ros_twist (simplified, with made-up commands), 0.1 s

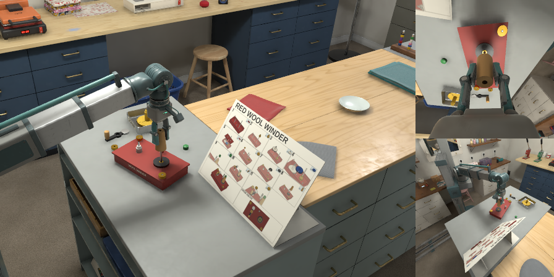R 312 -654 159, 0 0 -100, -58 82 0, 33. Base. Camera -911 -515 986, 80 -20 -56, -22 -98 4

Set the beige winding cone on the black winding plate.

twist: {linear: {x: 0.000, y: 0.000, z: -0.113}, angular: {x: 0.00, y: 0.00, z: 0.00}}
gripper: {position: 0.022}
cmd_vel: {linear: {x: 0.000, y: 0.000}, angular: {z: 0.00}}
